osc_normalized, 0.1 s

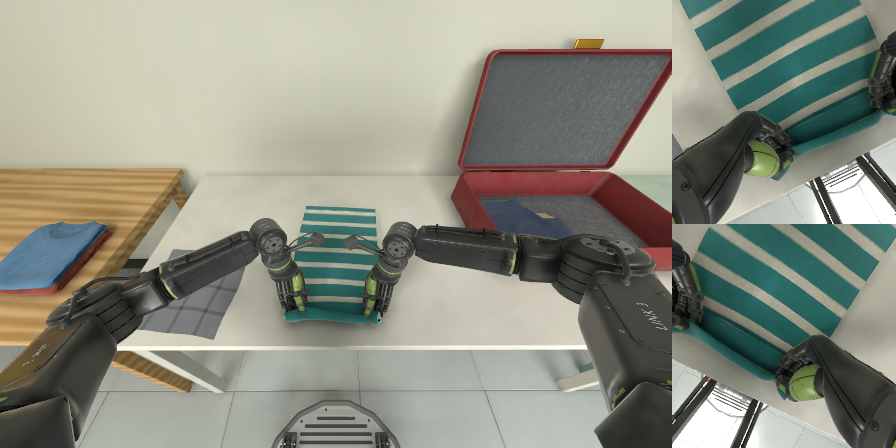R 367 -83 31, -71 20 -68, 69 0 -72, 0, tips 19 45 122, 22 60 127, 4 54 124, -13 54 121, -27 55 109. L 375 92 33, -71 -19 -68, -69 1 72, 0, tips 22 -44 123, 24 -60 127, 4 -52 123, -12 -53 122, -28 -55 109. Base. Head 0 46. Camera 105 0 625, 69 0 -72, 0 -100 0

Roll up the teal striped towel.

[0.010, 0.001, 0.002, -0.001, -0.094, 0.001, 0.77, -0.002, -0.019, 0.001, -0.002, 0.010, -0.001, -0.001, 0.010, 0.002, 0.000, 0.006, 0.000, 0.000, 0.012, 0.000, 0.010, 0.003, 0.003, 0.000, -0.096, 0.000, 0.77, -0.007, 0.018, 0.005, -0.006, -0.011, 0.002, 0.001, -0.014, 0.002, 0.000, -0.006, 0.000, -0.002, -0.016, 0.000, 0.000, 0.000, 0.000, 0.000, 0.000]
